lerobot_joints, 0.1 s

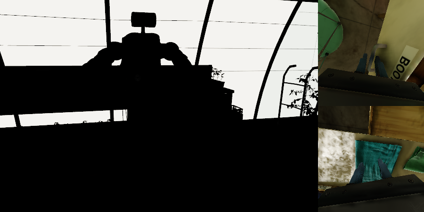R joints 61 37 -68 104 65 -100 40, 759 -139 939, 2 -5 -100, -34 94 -5, 41. L joints 39 35 -111 133 -1 -96 17, 313 49 698, 45 0 -89, 89 0 45, 23. Torso joints 754. Base. Camera 2051 -315 1282, -95 22 -23, 22 97 1
{"right_j1.pos": 60.7, "right_j2.pos": 37.3, "right_j3.pos": -68.0, "right_j4.pos": 103.7, "right_j5.pos": 65.5, "right_j6.pos": -99.9, "right_j7.pos": 39.9, "right_grip.pos": 37, "left_j1.pos": 39.0, "left_j2.pos": 35.4, "left_j3.pos": -111.1, "left_j4.pos": 133.3, "left_j5.pos": -1.0, "left_j6.pos": -96.2, "left_j7.pos": 17.0, "left_grip.pos": 21, "t1.pos": 754.2, "forward.pos": 0.0, "left.pos": 0.0, "turn_left.pos": 0.0}

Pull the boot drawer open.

{"right_j1.pos": 60.7, "right_j2.pos": 37.3, "right_j3.pos": -68.0, "right_j4.pos": 103.7, "right_j5.pos": 65.5, "right_j6.pos": -99.9, "right_j7.pos": 39.9, "right_grip.pos": 37, "left_j1.pos": 39.0, "left_j2.pos": 35.4, "left_j3.pos": -111.0, "left_j4.pos": 134.5, "left_j5.pos": -0.7, "left_j6.pos": -97.4, "left_j7.pos": 16.6, "left_grip.pos": 26, "t1.pos": 754.1, "forward.pos": 0.0, "left.pos": 0.0, "turn_left.pos": 0.0}
